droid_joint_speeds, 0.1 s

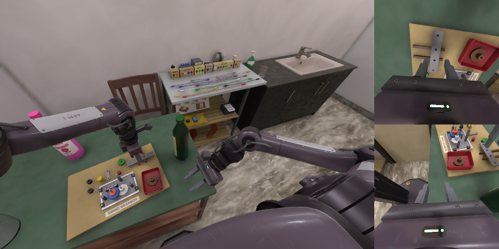R joints -3 70 -24 124 -52 12 30, 321 -132 91, 1 77 -64, 100 -1 0, 40. L joints 95 7 -120 69 -64 15 72, 545 38 69, -1 0 -100, -99 -12 1, 40. Torso joints 703. Base. Camera 129 -35 664, 62 -27 -74, -40 -92 0

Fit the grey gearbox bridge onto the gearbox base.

[0.00, 0.00, 0.00, 0.00, 0.00, 0.00, 0.00, 0.64, -0.10, -0.07, -0.05, -0.15, 0.06, -0.01, -0.08, 0.63, 0.000, 0.000, 0.000, 0.00]
